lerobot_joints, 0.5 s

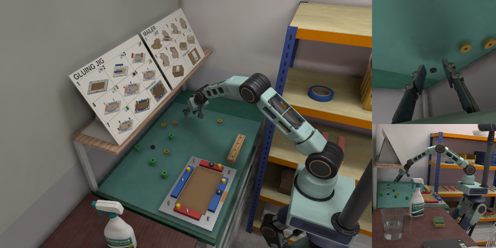R joints 14 53 -17 73 6 20 15, 717 -349 84, 46 -38 -81, 64 77 0, 42. Torso joints 367. Base. Camera 186 829 1010, 34 -71 -62, -91 -41 -3
{"j1.pos": 13.6, "j2.pos": 53.3, "j3.pos": -17.1, "j4.pos": 73.4, "j5.pos": 6.0, "j6.pos": 19.9, "j7.pos": 14.8, "grip.pos": 30, "t1.pos": 366.6, "forward.pos": 0.0, "left.pos": 0.0, "turn_left.pos": 0.0}

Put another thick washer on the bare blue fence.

{"j1.pos": 25.1, "j2.pos": 66.7, "j3.pos": -8.2, "j4.pos": 48.3, "j5.pos": 5.4, "j6.pos": 25.4, "j7.pos": 3.9, "grip.pos": 30, "t1.pos": 366.6, "forward.pos": -0.1, "left.pos": 0.2, "turn_left.pos": 0.0}
